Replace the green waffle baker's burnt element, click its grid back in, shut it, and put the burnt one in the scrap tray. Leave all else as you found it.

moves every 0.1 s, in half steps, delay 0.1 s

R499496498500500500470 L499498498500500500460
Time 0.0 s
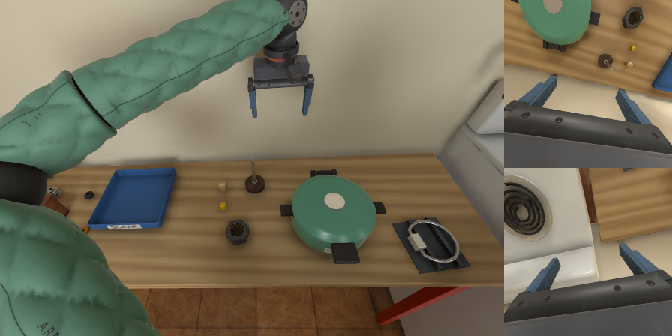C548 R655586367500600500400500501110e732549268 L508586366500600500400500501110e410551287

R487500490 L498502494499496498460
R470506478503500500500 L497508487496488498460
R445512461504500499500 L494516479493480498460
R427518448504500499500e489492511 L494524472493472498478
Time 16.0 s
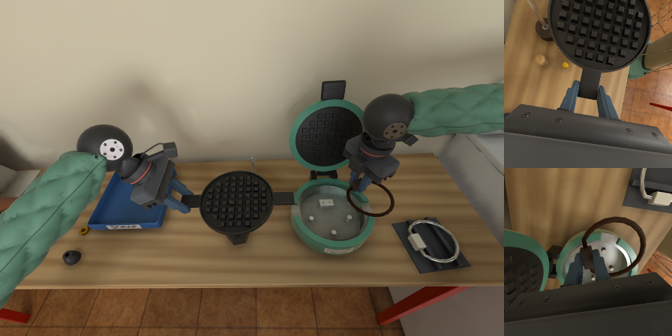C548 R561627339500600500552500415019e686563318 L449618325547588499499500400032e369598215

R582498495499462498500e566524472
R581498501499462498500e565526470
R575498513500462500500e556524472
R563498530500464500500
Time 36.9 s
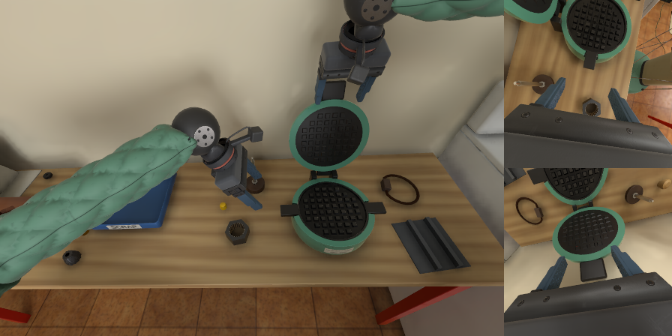C548 R541577364501597526400501501082e659517304 L492615330548588499499500400080e376580243

hold
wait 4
R503500513
R502502529
R502506542
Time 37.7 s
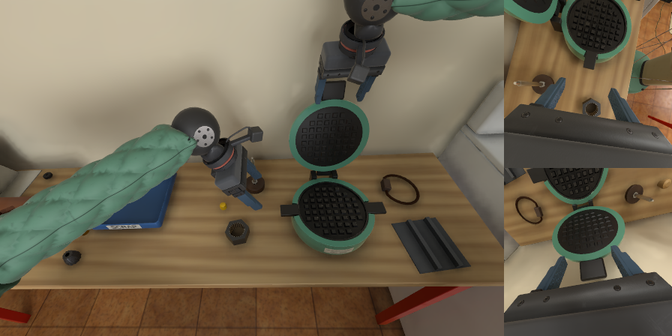C548 R541577366501597526400501501082e658518305 L492615330548588499499500400080e376580243

R504506548e478522524
R503506543500500503500e479520521
R503502533
R502500516
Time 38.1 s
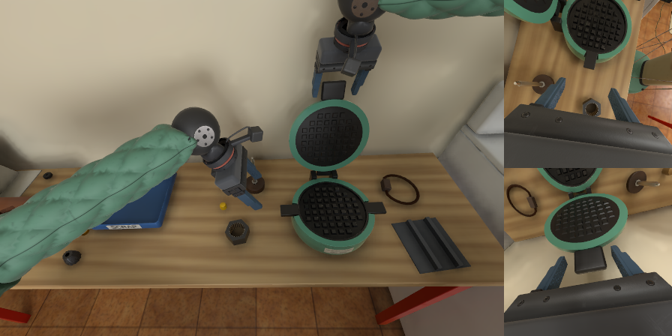C548 R541579376500597525400500501082e656521308 L492615330548588499499500400080e376580243

hold
hold
R500496497500500500470
hold
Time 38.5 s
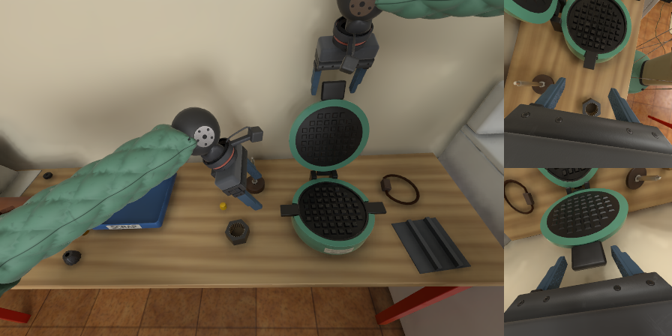C548 R541579377500597526400499501082e656522308 L492615330548588499499500400080e376580243

R503498498
hold
hold
hold
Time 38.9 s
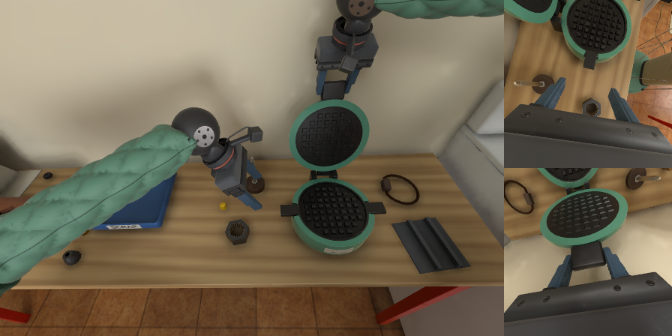C548 R541579377500597525400500501056e656522309 L492615330548588499499500400080e376580243

R504496495500500500496
R503492475
R504486449
R504484419e509482483
R504486396e513476477
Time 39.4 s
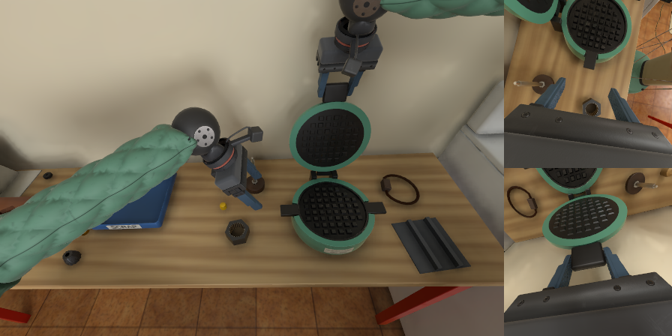C548 R541577368500597526400500501056e658518305 L493615330548588499499500400080e376580243

R505494385e516480478
R504504384e513484480
R504516384e511486484
R504526386e507490490
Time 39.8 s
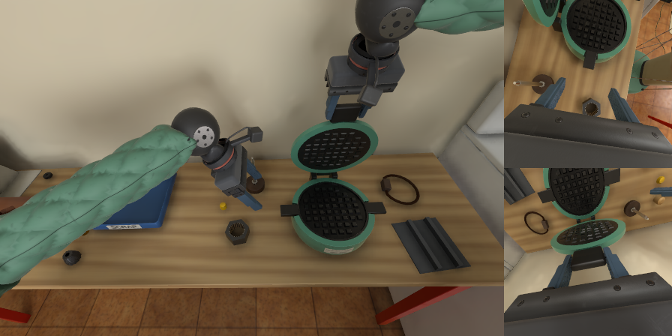C548 R540578344500596527400500501056e663512298 L492615330548588499499500400080e376580243

R503538392e501492494
R504546396e495496496
R503556402e491500502
R503564409
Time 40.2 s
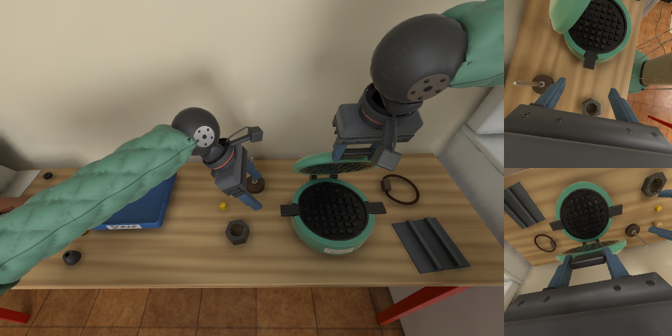C548 R540589322500596527400500501056e663509295 L492615330548588499499500400080e376580243

R503574415
R503582422
R503590432e464510522
R504596439
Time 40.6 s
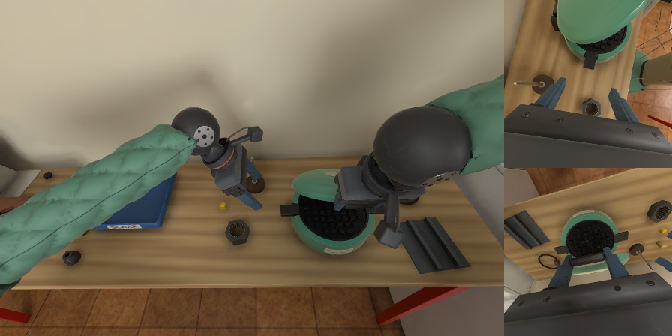C548 R540607306500596526400500501056e658509297 L492615330548588499499500400080e376580243

R502598450
R502600460
R502596470e446530539
R503580480
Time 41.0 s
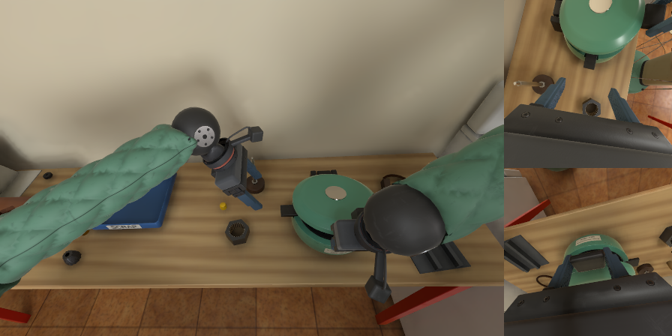C548 R540629298500597526400500501056e648513304 L492615330548588499499500400080e376580243

R503556488
R502536493
R502514493
hold
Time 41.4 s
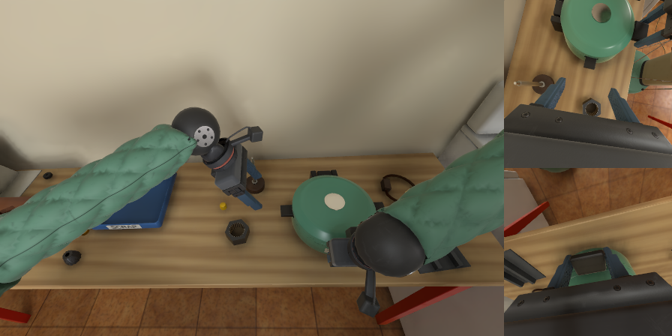C548 R540637297500597526400500501056e643516307 L492615330548588499499500400080e376580243

hold
hold
R502500496500500500529
hold
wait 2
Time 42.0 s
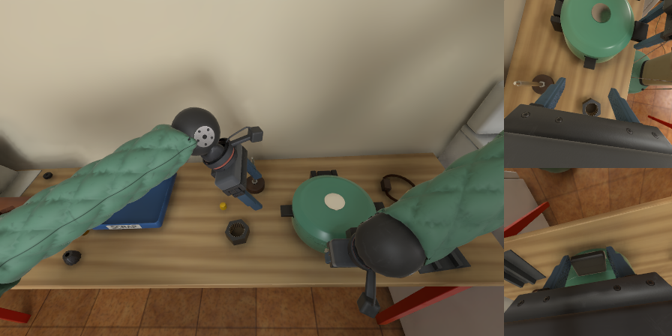C548 R540638296500597526400500501085e643517308 L492615330548588499499500400080e376580243

R502498499
hold
R502488499 L500490497501504502460
R501470502 L495480496501508502500
R502444503 L511480501501516504500
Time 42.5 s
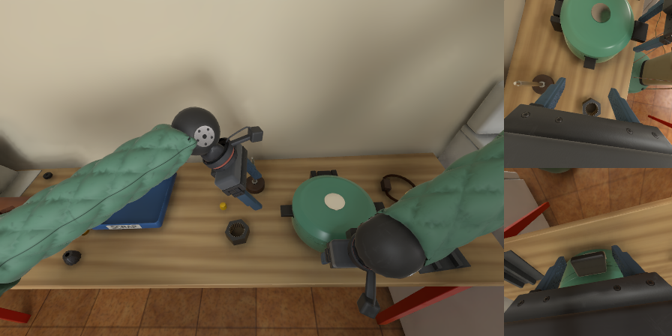C548 R540636296500597526400500501085e644516307 L492614330547588499497500400080e376579243

R502418506e535476473 L542492508502528509500
R506404508e543472467 L568504513503534510500
R514400509e550478467 L575508513503534510500
R536414508 L575510513503534510500
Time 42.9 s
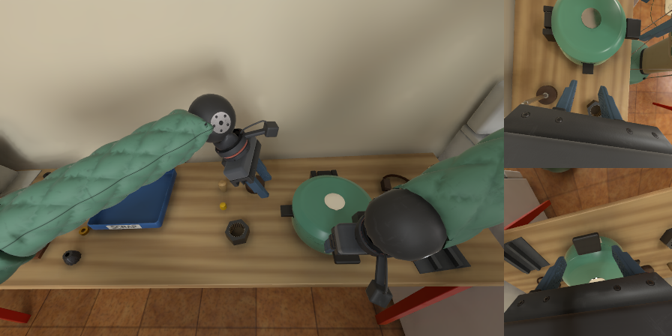C548 R541619298500597526400500501085e654510299 L502614332541591491477501403040e384571259

R564436509 L574508514504536509500e555464591
R589462510 L575508516506536508500e560464588
R599484510 L575508516506534508500e560472585
R597496509 L574510514506534508500e565476584
